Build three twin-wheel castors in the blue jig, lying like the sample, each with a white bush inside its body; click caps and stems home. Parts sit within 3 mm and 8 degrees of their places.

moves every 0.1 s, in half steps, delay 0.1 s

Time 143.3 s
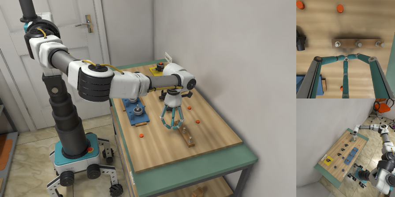C536 R521678445500600500479500402009t500491698i511507699m490506699e455581390

R442428579500508500500
R432440591500508502500
R429450596500508502500e518482518
R428460598500508502500
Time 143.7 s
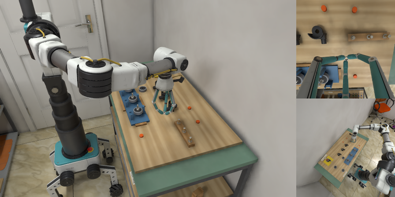C536 R511666459501600500474500403009t500491698i511507699m490506699e455578390

R426466600500508500500
R425470603500508500500
R425474603500508502500t500504499m510497497
R425478603500508502500
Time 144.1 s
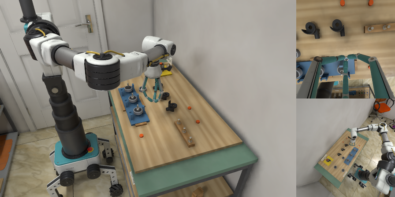C536 R498661476501600500469500405009t500491698i511507699m490506699e460575396

R425482603500510502500e542490558
R423484603500510500500
R423488605500510500500
R423492603500508502500
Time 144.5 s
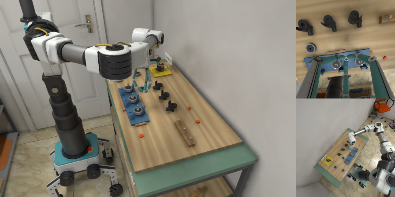C536 R485658495501600500464500407010t500491699i511506699m491507699e468573407

R423496603502508502500i491497498m508495497
R423500603502508502500e539498592
R423504603502508500500
R429512596500508500500
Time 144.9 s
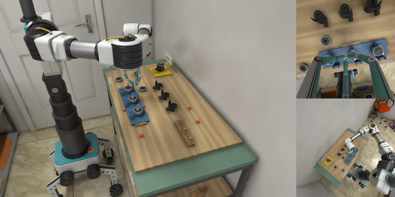C536 R472658513500600500459500409010t500491699i511507699m490506699e477573423

R435518586500508500500
R452528562
R470532539502504500500m510497497
R485524518
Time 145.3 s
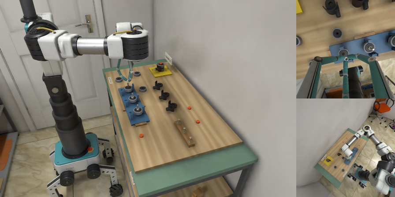C536 R461662527500600500455500411010t500491699i511507699m490506699e482574441

R493512506
hold
hold
hold
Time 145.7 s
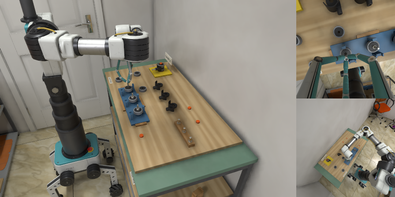C536 R460664528500600501455501411010t500491699i511507699m490506699e482577443

R499498504
R499500506498500500500
R499504506
R499508504
R498510502
